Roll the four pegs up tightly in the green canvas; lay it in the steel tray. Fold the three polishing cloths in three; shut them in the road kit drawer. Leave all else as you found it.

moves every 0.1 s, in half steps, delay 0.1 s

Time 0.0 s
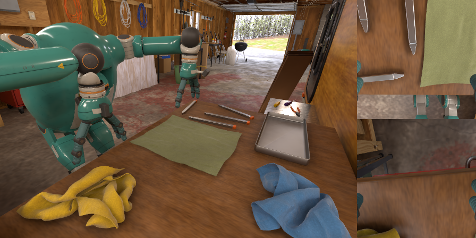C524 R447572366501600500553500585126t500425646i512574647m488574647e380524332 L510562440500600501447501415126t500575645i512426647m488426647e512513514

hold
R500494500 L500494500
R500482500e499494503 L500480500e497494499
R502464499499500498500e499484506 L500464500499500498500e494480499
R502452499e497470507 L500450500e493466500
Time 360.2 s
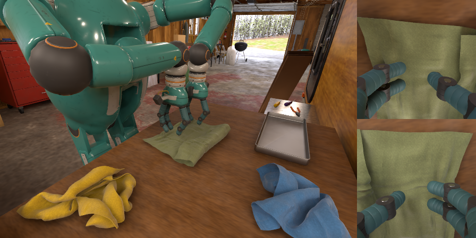C524 R498571392499600500421500562026t500478646i512521647m488521646e451514334 L516574418500600500579500438026t500522646i512479647m488479647e541470471

R471516518500504500500 L479508520501504502500
R480518510 L483512515
R484518505 L487514510
R491512501 L494510506
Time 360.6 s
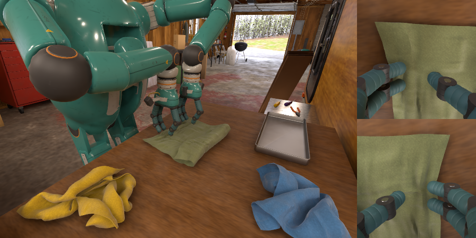C524 R491574396500600500424500565026t500478646i512521647m488521646e449517334 L511576423499600500576500435026t500522646i512479647m488479647e542470472

R497504499 L498504501
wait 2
L500500500
hold
L500498500
hold
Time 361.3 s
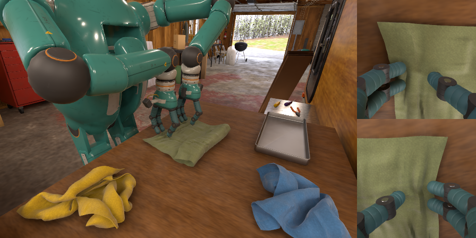C524 R490575396500600500424500565026t500478646i512521647m488521646e449518334 L510577423499600500576500435026t500522646i512479647m488479647e542471472

hold
hold
R500504500 L500506500e497498492
R502510499 L498510501
R502512499 L498512501
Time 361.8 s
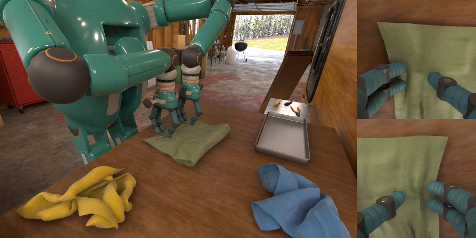C524 R490576396500600500424500565026t500478646i512521647m488521646e449518334 L510577423499600500576500435026t500522646i512479647m488479647e541471472

R502512499 L499510503
L501506502
hold
hold
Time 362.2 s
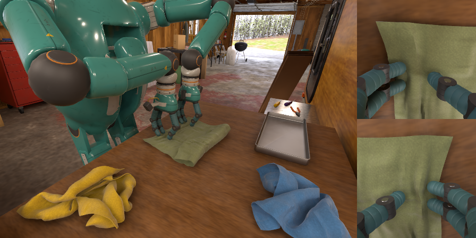C524 R490578396500600500424500565026t500478646i512521647m488521646e448519334 L510579423499600500576500435026t500522646i512479647m488479647e542472471

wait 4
R499498498
hold
R500500500
hold
L500502500
R500504500 L500504500
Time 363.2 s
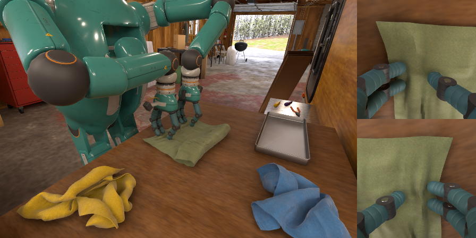C524 R490578396500600500424500565026t500478646i512521647m488521646e448519334 L510579423499600500576500435026t500522646i512479647m488479647e542472471

R500506500 L500504500
R500506500 L500504500
R500504500 L500504500
R500506500
L500504500i500499500
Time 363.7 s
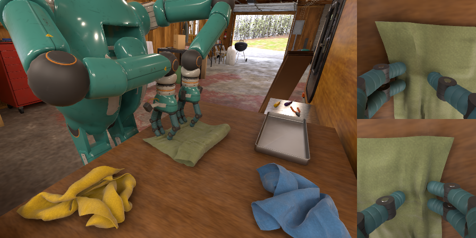C524 R490578396500600500424500565026t500478645i512521647m488520646e448520334 L510579423499600500576500435026t500522646i512479647m488479646e542473471

hold
Rt500505500i500495500m500496500 Lt500494499i500505500m500504500
Li500504500
R500504500t500505500i500495500m500496500 L500504500t500495500i500504500m500504500
Rt500505500i500495500m500496500 Lt500496500i500504500m500504500
Rt500505500i500495500m500496500 Lt500496500i500504500m500504500
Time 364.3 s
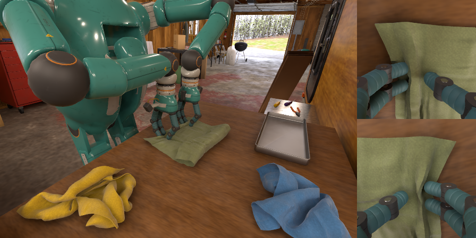C524 R490578396500600500424500565019t500481645i512517646m488518646e448520334 L510579423499600500576501435018t500518645i512482646m488482646e542473471

Rt500505500i500495500m500496500 Lt500495500i500504500m500504500
Rt500505500i500495500m500496500 Lt500495500i500504500m500504500
Rt500505500i500495500m500496500 Lt500495500i500504500m500504500
Rt500505500i500495500m500496500 Lt500495500i500504501m500504501
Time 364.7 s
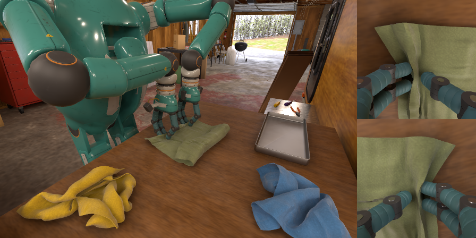C524 R491578396500600500424500565009t500486646i512511647m488513646e448520334 L510579423500600500576500435009t500513646i512487646m488487646e542473471

Rt500506500i500495500m500496500 Lt500495500i500504501m500504501
Rt500506500i500495500m500496500 Lt500494500i500505500m500505500
Rt500504500i500495500m500496500 Lt500494500i500506500m500506500
Rt500500499i500495500m500495500 L501504502t500493499i500506499m500506499
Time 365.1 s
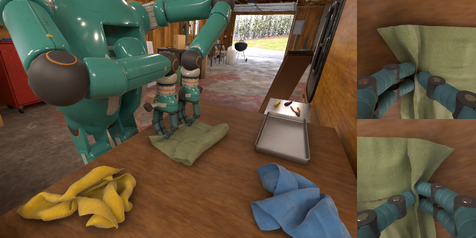C524 R491578396500600500424500565000t500491646i512506647m488508646e448520334 L510579423499600500576500435001t500509646i512491647m488491647e542472471

Ri500494499m500495500 Lt500499499i500506500m500506500
R497504499m500494500 L499504503502500499500i500507499m500506499
Rt500502499i500498499m500499499 Lt500491496i500505497m500505497
Rt500513495i500491496m500492496 Lt500479490i500512493m500512493
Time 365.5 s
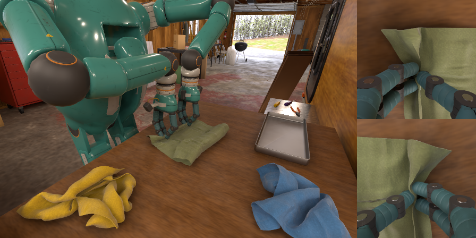C524 R490578396500600500424500564000t500489646i512503647m488504647e448520334 L510579423500600500576500435000t500509647i512495648m488496647e541472471

Rt500524488i500483491m500485491 Lt500470482i500519488m500519488
R499504498t500530482i500477487m500479488 Lt500469480i500523487m500522487
R499506498500500500500m500479488
L501504502i500521488
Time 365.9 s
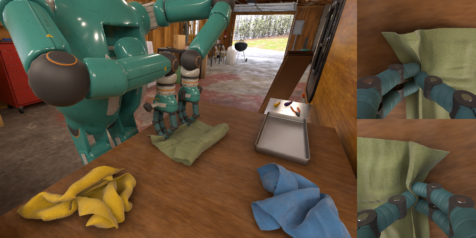C524 R490578396500600500424500564000t500491646i512502647m488504646e448520334 L510579423500600500576500435000t500506646i512495646m488496646e541473470

Ri500478487 Lt500471481
L501504502
L501506502
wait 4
R499500498 L501500502
R499496498 L501496502
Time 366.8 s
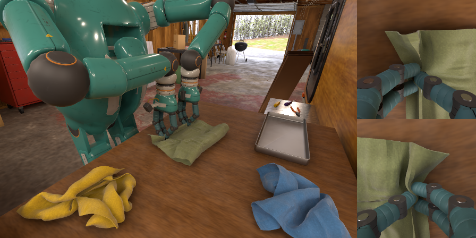C524 R490578396500600500423500564000t500492645i512502647m488503646e448520334 L510579423500600500576500435000t500506645i512496646m488496646e541473470

R499492498 L501492502
R499490498 L501488502
R499494498
hold
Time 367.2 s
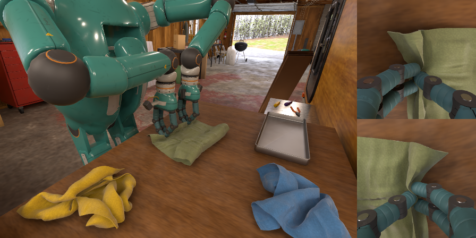C524 R490577396500600500423500564000t500492645i512502647m488503646e448519334 L510577423500600500576500435000t500505645i512496646m488496646e541472471

hold
hold
R497500499
R494500501 L498502504
R492500505 L496502505
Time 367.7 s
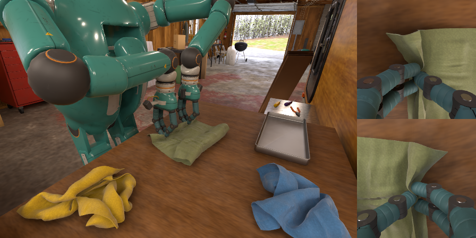C524 R490576396500600500423500564000t500492645i512502647m488503646e448519334 L510577423500600500576500435000t500505645i512496646m488496646e541471471

R488500507 L497502507
R488500507 L497502507
R488500507 L494502506
R486500508 L494502506
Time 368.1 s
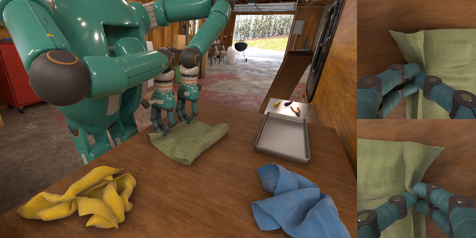C524 R488576398500600500423500564000t500492645i512502647m488503646e448519334 L509578424500600500576500435000t500505645i512496646m488496646e541472471

R486500508 L494502506
R490500506 L497500507
R492500503 L498500504
hold
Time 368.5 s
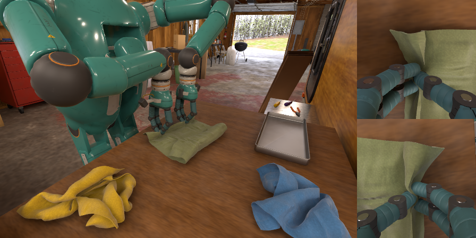C524 R486576400500600500423500564000t500492645i512502647m488503646e449520335 L508578425500600500576500435000t500505645i512496646m488496646e542472471

hold
R497502499
hold
R499498498 L503498501
R505484492 L507484496
R512468485 L514466492500498500500
